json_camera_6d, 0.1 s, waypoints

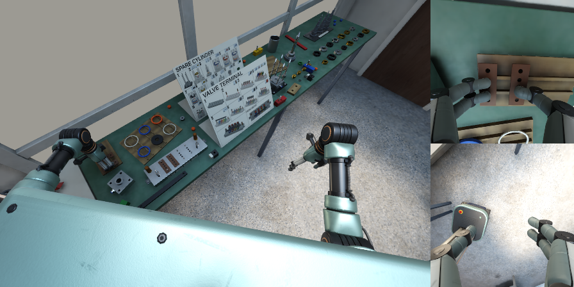R 365 93 717, 0 51 86, 98 -17 10, 88, tips 0 -53 146, 12 52 147, -12 52 147. L -518 88 839, -4 47 88, -66 -67 33, 35, tips 0 27 130, 12 -25 131, -12 -25 131. Base. Camera 788, 0 -51 -86
{"right": {"position": [0.365, 0.093, 0.717], "rotation": [-0.193, -0.846, 0.497, 0.981, -0.166, 0.097], "gripper": 0.088, "thumb": [0.000, -0.053, 0.146], "index": [0.012, 0.052, 0.147], "middle": [-0.012, 0.052, 0.147]}, "left": {"position": [-0.518, 0.088, 0.839], "rotation": [-0.750, 0.568, -0.338, -0.660, -0.675, 0.330], "gripper": 0.035, "thumb": [0.000, 0.027, 0.130], "index": [0.012, -0.025, 0.131], "middle": [-0.012, -0.025, 0.131]}, "base": [0.000, 0.000, 0.000]}

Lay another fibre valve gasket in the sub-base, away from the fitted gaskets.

{"right": {"position": [0.364, 0.092, 0.717], "rotation": [-0.189, -0.848, 0.495, 0.982, -0.164, 0.095], "gripper": 0.088, "thumb": [0.000, -0.054, 0.146], "index": [0.012, 0.051, 0.147], "middle": [-0.012, 0.051, 0.147]}, "left": {"position": [-0.508, 0.101, 0.828], "rotation": [-0.750, 0.566, -0.341, -0.661, -0.647, 0.380], "gripper": 0.035, "thumb": [0.000, 0.027, 0.130], "index": [0.012, -0.025, 0.131], "middle": [-0.012, -0.025, 0.131]}, "base": [0.001, 0.000, 0.000]}
